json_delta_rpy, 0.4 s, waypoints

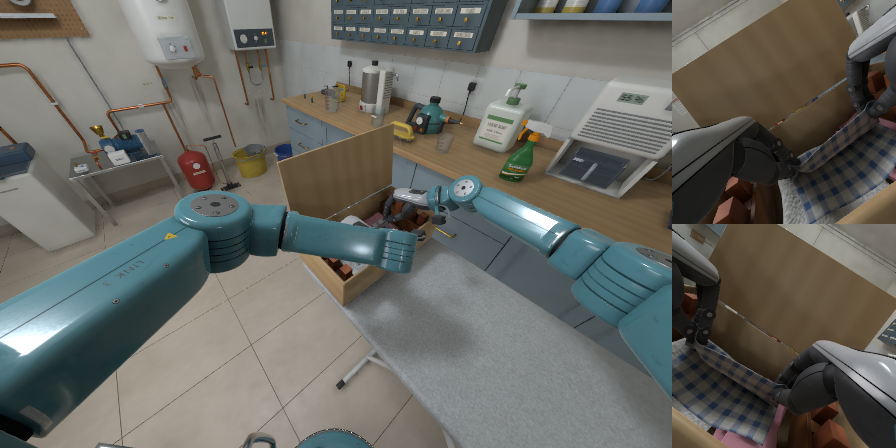R 653 -100 952, 6 35 -93, 68 67 29, 0, tips 15 44 123, 21 54 125, 4 52 125. L 547 3 952, 35 5 -94, -68 -68 -29, 0, tips 15 -46 124, 27 -48 125, 4 -48 125. Base. Head 6 43. Camera 141 8 1396, 73 7 -68, 10 -99 0

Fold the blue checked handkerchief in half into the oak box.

{"right": {"position": {"x": -7.6, "y": -8.8, "z": -19.0}, "rotation": {"roll": -3.5, "pitch": 3.4, "yaw": 0.0}, "thumb": {"thumb_x": 2.5, "thumb_y": 13.6, "thumb_z": -6.2}, "index": {"index_x": -0.9, "index_y": -11.7, "index_z": -4.4}, "middle": {"middle_x": 0.4, "middle_y": -4.7, "middle_z": -2.4}}, "left": {"position": {"x": -8.6, "y": -8.4, "z": -19.7}, "rotation": {"roll": -3.1, "pitch": 3.5, "yaw": -0.1}, "thumb": {"thumb_x": 2.0, "thumb_y": -17.4, "thumb_z": -8.3}, "index": {"index_x": -6.9, "index_y": 11.7, "index_z": -4.9}, "middle": {"middle_x": 0.5, "middle_y": 6.4, "middle_z": -3.3}}}
